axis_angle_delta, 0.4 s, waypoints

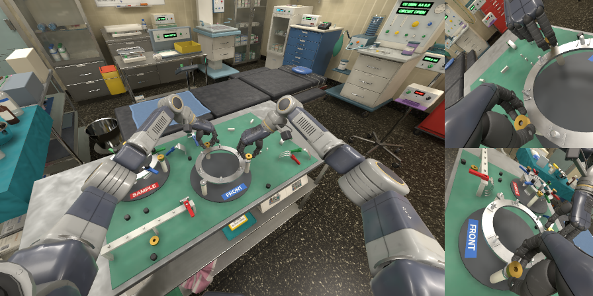R 603 -77 115, -2 0 -100, -4 100 0, 19, tips 15 30 124, 24 66 125, 6 63 125, -10 43 56, -22 42 51. L 672 105 107, 0 0 -100, -45 89 0, 19, tips 27 -31 123, 25 -65 125, 4 -66 125, -10 -43 56, -22 -42 51. Base. Camera 119 5 606, 73 4 -68, 6 -100 0

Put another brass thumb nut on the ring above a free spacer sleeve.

right position: 0.0 0.0 -0.5; gripper: 0.4; thumb: 0.2 0.8 -0.2; index: -0.1 -0.6 -0.2; middle: 0.0 -0.2 -0.1; ring: 0.0 0.0 0.0; little: 0.1 -0.1 0.1
left position: 0.0 0.0 0.0; rotation: 0.09 0.40 -0.91 0.1; gripper: 4.0; thumb: -1.0 1.2 0.1; index: -0.1 -0.9 0.0; middle: 0.1 -0.8 0.0; ring: 0.0 0.2 0.6; little: 0.0 0.2 0.5
base: 0.0 0.0 0.0
